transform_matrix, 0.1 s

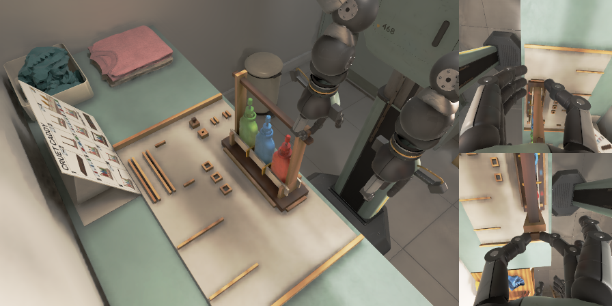R 410 2 337, -3 -4 -100, -100 -1 3, 9, tips 0 -15 143, 23 78 145, 0 12 145, -23 78 145. L 381 197 310, 0 0 -100, 100 1 0, 29, tips 0 24 145, 23 -22 146, 0 -22 146, -23 -22 146. Base. Camera 855 327 949, -33 -50 -80, -83 56 -1
right matrix: 0.008 -1.000 -0.030 0.410 -0.999 -0.007 -0.044 0.002 0.043 0.030 -0.999 0.337; gripper: 0.009; thumb: 0.000 -0.015 0.143; index: 0.023 0.078 0.145; middle: 0.000 0.012 0.145; ring: -0.023 0.078 0.145
left matrix: -0.013 1.000 0.004 0.381 1.000 0.013 -0.001 0.197 -0.001 0.004 -1.000 0.310; gripper: 0.029; thumb: 0.000 0.024 0.145; index: 0.023 -0.022 0.146; middle: 0.000 -0.022 0.146; ring: -0.023 -0.022 0.146
base: 0.000 0.000 0.000

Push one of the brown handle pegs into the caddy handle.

right matrix: 0.008 -1.000 -0.028 0.410 -1.000 -0.007 -0.029 0.001 0.029 0.028 -0.999 0.332; gripper: 0.000; thumb: 0.000 0.005 0.133; index: 0.023 0.077 0.145; middle: 0.000 -0.018 0.127
base: 0.000 0.000 0.001
